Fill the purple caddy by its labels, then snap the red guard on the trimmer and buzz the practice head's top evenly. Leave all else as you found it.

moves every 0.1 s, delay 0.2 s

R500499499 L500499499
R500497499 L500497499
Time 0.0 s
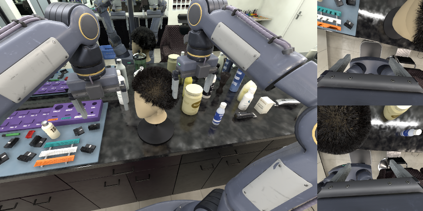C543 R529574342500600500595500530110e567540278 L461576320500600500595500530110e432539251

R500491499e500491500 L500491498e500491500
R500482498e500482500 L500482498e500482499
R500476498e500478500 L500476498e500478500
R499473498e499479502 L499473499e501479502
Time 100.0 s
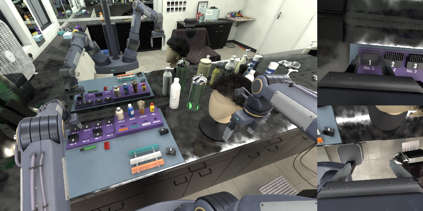C543 R580615328500600500595500530110e576543251 L373667374492597524595500531055e422579302

L506473486494489497500
L510477480487479494491
L516483475483472490500
L520491471482468487481
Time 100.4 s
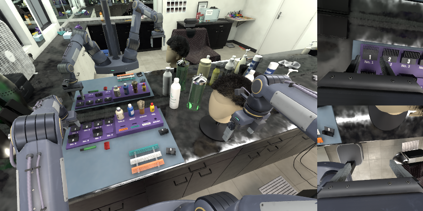C543 R580615328500600500595500530110e576543251 L374658371492598520593500537055e424574300

L524495468482466485500
L526499469484466483493
L527500470487466480500
L526501472490466479500e489496494
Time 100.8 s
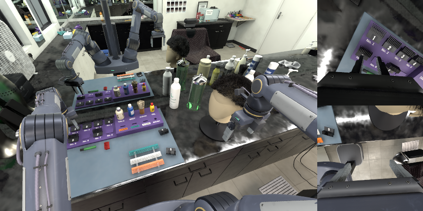C543 R580615328500600500595500530110e576543251 L383653359507600494566499575036e425577302

L527503474492466477500e489493491
L526505478495467477500e487490488
L522507482498468478500e486489486
L517508486501472481500
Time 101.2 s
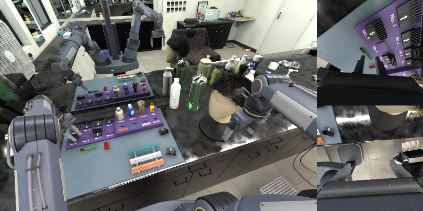C543 R580615328500600500595500530110e576543251 L395654348542590492521499598029e421574299

L511511491502479485500
L506512496502485490500
L503508499501492495500
hold
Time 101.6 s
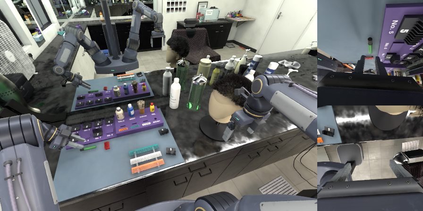C543 R580615328500600500595500530110e576543251 L403658342566574515478500598029e415570294

hold
hold
L500507499
L500515499500501500500
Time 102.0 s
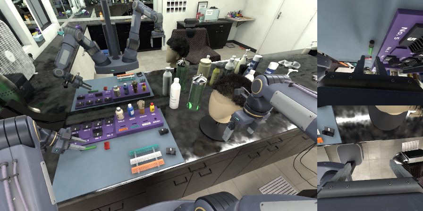C543 R580615328500600500595500530110e576543251 L404661342568571520471500596029e413571293

L500518499
L500516499
L500509499
L500502499
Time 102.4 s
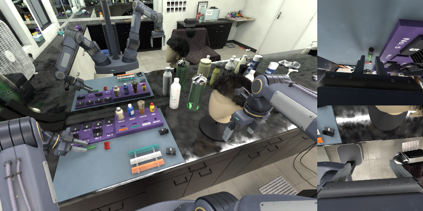C543 R580615328500600500595500530110e576543251 L404667342568571520472500596029e412574295

hold
L500499499501500500481
hold
L500499499500500500500
hold
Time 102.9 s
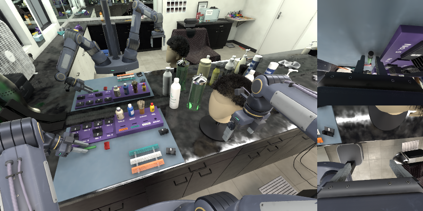C543 R580615328500600500595500530110e576543251 L404668342568571520472499596029e411575295

hold
hold
hold
hold
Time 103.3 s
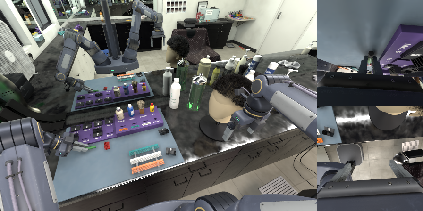C543 R580615328500600500595500530110e576543251 L404668342568571520472500596013e411575295

L502487499499503503500
L505474500498507507500
L518469505498514513500e535477499
L531469511498520519500
L540472516498522523500
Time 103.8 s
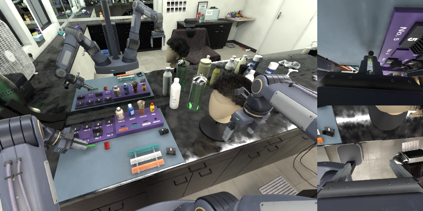C543 R580615328500600500595500530110e576543251 L405661343564576514479500598013e415572294

L543476518500521523500
L546478519502521521500
L545481520504520520500
L545483522506519519500e551498494
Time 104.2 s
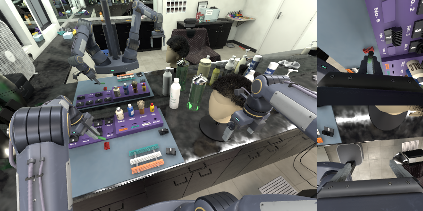C543 R580616328500600500595500530110e576543251 L423650350536593496512500599013e437562294

L548484523507520519500e552501494
L548485524508520519500e548503493
L547486524509519518500e544506492
L547488525511520517500e542508490
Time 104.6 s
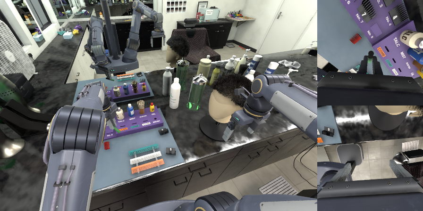C543 R580615328500600500595500530110e576543251 L443643361506600498541500591013e460560291

L549488526513521516500e541510489
L550489527515521515500
L551491528516521515500
L551494528518521514500
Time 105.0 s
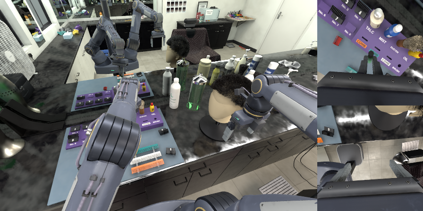C543 R580615328500600500595500530110e575543251 L464637373482597516567500574013e478563287

L551497528520522513500
L546503525520523511500
L536509520519521509500
L520515512514515506500
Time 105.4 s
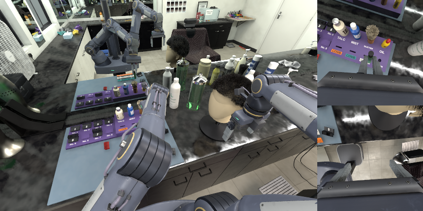C543 R580615328500600500595500530110e575543251 L487635386473583549587500548013e494569282

L508517504508508503500
L500511500504503500500
hold
hold
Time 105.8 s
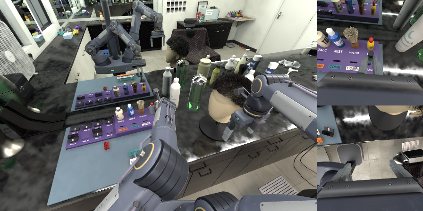C543 R580615328500600500595500530110e575543251 L495642391478571567595501531013e502574278

hold
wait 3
L498499499
hold
hold
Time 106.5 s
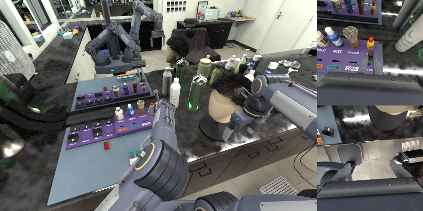C543 R580615328500600500595500530110e575543251 L495642391478570568595500531013e502574277

hold
L500509498
L500517497
L500516498500500501500
L500511498
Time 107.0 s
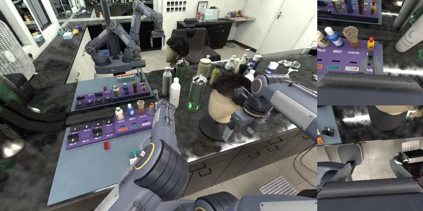C543 R580615328500600500595500530110e575543251 L495644391478571567595500531013e502575278

L499505498
hold
hold
hold
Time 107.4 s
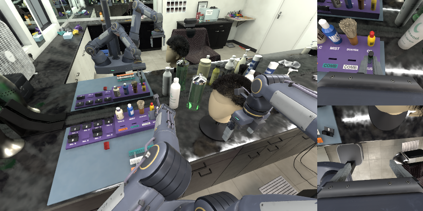C543 R580615328500600500595500530110e575543251 L495649390478570567595501531013e504577278

L500500500500500499500
L500502500
L499503500
L499505499
L500509498
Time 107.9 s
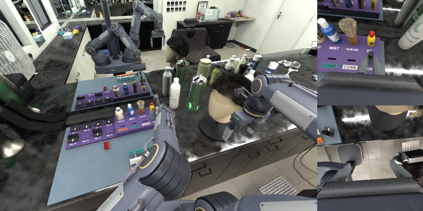C543 R580615328500600500595500530110e575543251 L495650391478571567595500531013e504577279

L500512498
L499512499
L499511499
L499508499
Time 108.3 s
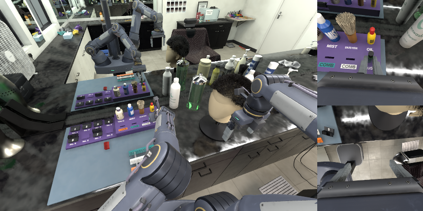C543 R580615328500600500595500530110e575543251 L495654391478571567595500531013e505580280

L499504498
hold
L500499499
hold
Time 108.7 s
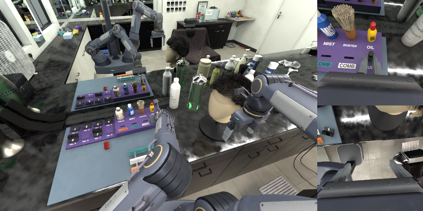C543 R580615328500600500595500530110e575543251 L495658391478571567595500531013e505582281

hold
L499499499500500500512
hold
hold
hold
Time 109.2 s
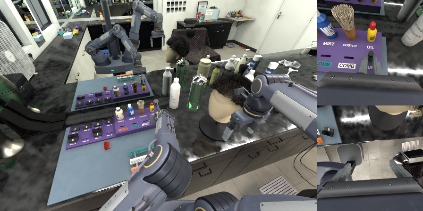C543 R580615328500600500595500530110e575543251 L495658391478571567595500531013e505582281

hold
hold
L500498497
L502489488
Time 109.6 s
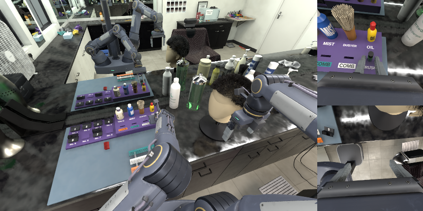C543 R580615328500600500595500530110e575543251 L495658391478571567595500531025e505582281

R498500499500502500500 L503478477499500500500
R491503504501511500500 L493473465496500498500
R482508511502521500500 L479475457492500497500
R470513519503532500500 L467479453490500497500
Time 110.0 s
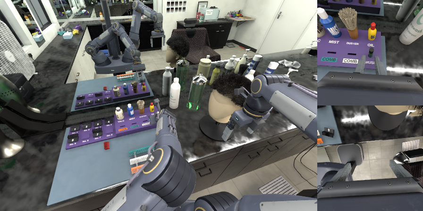C543 R579616328500600500596500527110e575543251 L496652384479572566595500530025e506577276

R462516525504540500493 L460482452490500498500e468457476
R459518527504544499500 L457485454491500498500e466462476
R458519529504546499480 L455485454492500498500
R457519529504545498500 L454486455492500498500
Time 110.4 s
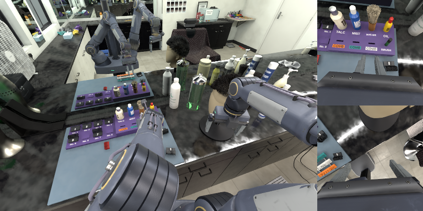C543 R566622338502600504597499476110e573541259 L482643364482581556595500530025e494558265

R457519528504545497475 L455486455492500498500
R456520528504546497500 L454486455492499498500
R456520528503546497487 L453487455492499498500
R457521528502546497500 L452487455492500498500
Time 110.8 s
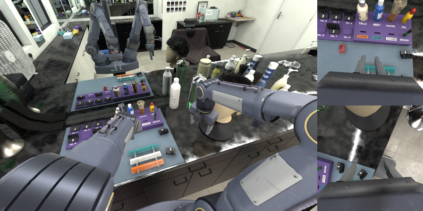C543 R547631350509599505560499420077e569541278 L463637345486587547595500530025e476543254

R457522526502547496500 L452487454493500498500
R459521524501546496500 L453487455493499498500
R462520522500544496500 L454487457493499499500e454498464
R468519518500538497500 L461489463493500499500e459502468
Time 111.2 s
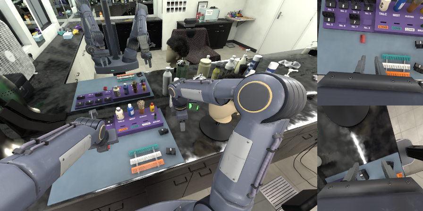C543 R529641362517599498495499400064e556545301 L443632325489592537595499530025e456536239

R475516513500531498500 L468492469494500499500e468504474
R480514511500528498500 L471493472495499500500e492502479
R478516511499531498500e472519520 L467491468494499500500e521500483
R477521511498536498500e463523519 L459488461493500499500e539499488
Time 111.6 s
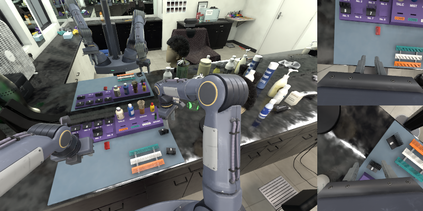C543 R516649370518598488444500417064e540553315 L428628311492595529595499530025e438537225

R481523507498533498500e458521511 L454487457493500498500e541500498
R488521502499526499500e457516502 L452487456493500498500e535499510
R495513499500516500500e469509498 L453487456492500499500e525499521
Re486504499 L452486455492500499500e514498527
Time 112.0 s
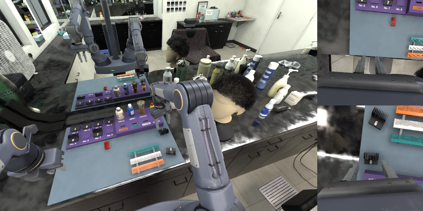C543 R507658374512597477412500453064e525562322 L411624294495598520595499530025e450536220

R501500499 L454487456492499498500e498498524
L458488459492499498500e488498522
L462489463492500499500e486498523
L470491470493500499500e485499518
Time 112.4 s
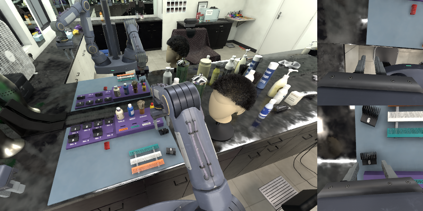C543 R506660374510597476408500462064e517564322 L391618276498600509595499530025e456536229

L482495481495500499500e488500511
L492497491
hold
hold
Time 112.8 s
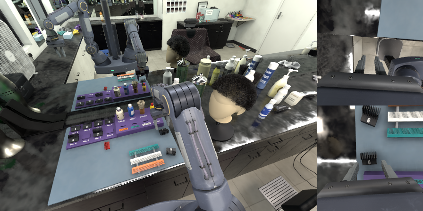C543 R506661374510597476408500461064e517564322 L380616265501600500595499530025e450536236

hold
hold
L501500499
R502500500 L503500500
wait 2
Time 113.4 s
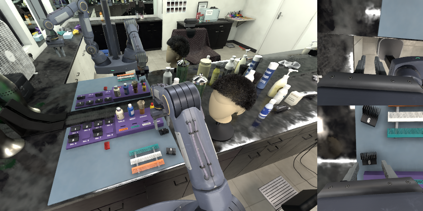C543 R506660374510597476408500461064e517564322 L380616265500600500595500530025e450536237

hold
R502505498
R503511497e493505501
R503513496e488506500
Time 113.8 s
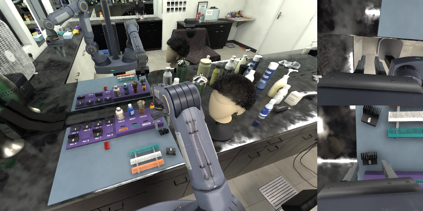C543 R506661374510597476408500461064e517565322 L380616265500600500595500530025e451536237

R502513495e487506500
R501513496e489506500
R502512496e491506501
hold
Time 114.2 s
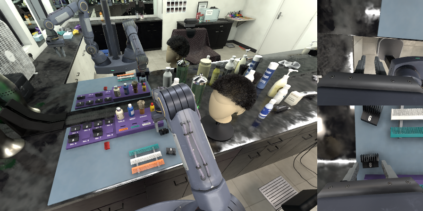C543 R507666373510597476408500461064e513567322 L380616265500600500595500530025e451536237

R501501499
hold
R500500499500500500482
hold
hold
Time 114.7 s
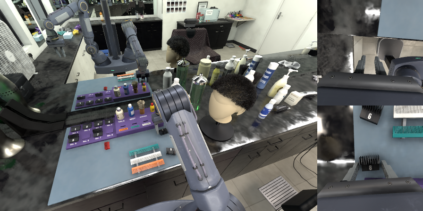C543 R508670372510597476408500461064e511568322 L380616265500600500595500530025e450536237

R501499499
hold
hold
R501499499500500500495
hold
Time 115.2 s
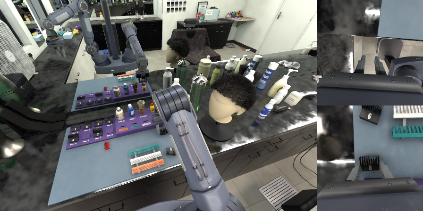C543 R508670372510597476408500461049e511568322 L380616265500600500595500530025e450536237

hold
R499485499e494497493
R496470499500498500500e493491487
R487462499500489500500e494488485
R477461499500477500500
R470468499500466500500
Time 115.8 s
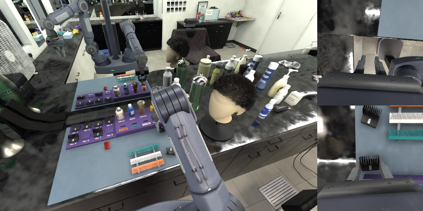C543 R506661372511597477409500458049e510566319 L380616265500600500595500530025e451536237

R466476499500459500500
R465483499500457500500
R465487499500457500500
R464490500500455500500
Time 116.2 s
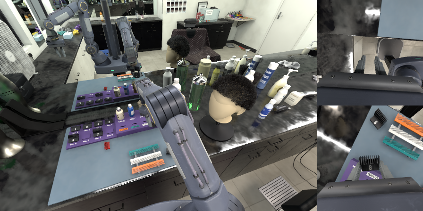C543 R493648372521597485443500418049e506562313 L380616265500600500595500530025e451536237

R464492500500456500500
R462494500500456500500
R462496500500456500500
R462499500500456501500
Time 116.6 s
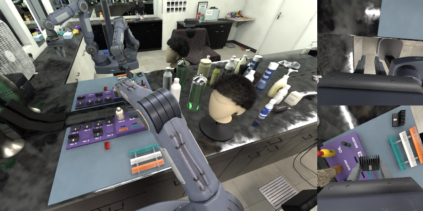C543 R476644372526596502507500400049e501562308 L380616265500600500595500530025e451536237

R462500500500456501500
R461501500500456500500
R461503499500456500500
R461506499500456501500
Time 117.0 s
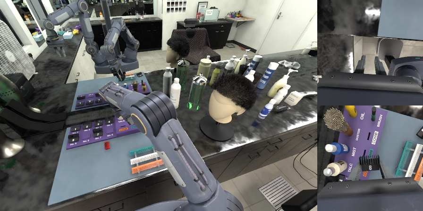C543 R459644372519597517568500426049e498563306 L380616265500600500595500530025e451536237

R461508499500456501500
R461512498500455500500
R462516497500457500500
R468522498500466501500
